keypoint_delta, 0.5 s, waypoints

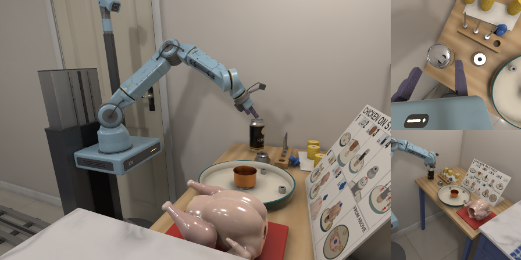R 244 219 1005, 59 80 14, 22 1 -98, 71. Base. Camera 401, -1 26 97, 100 5 0

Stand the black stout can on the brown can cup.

R503505505500498505504498507 B500500500
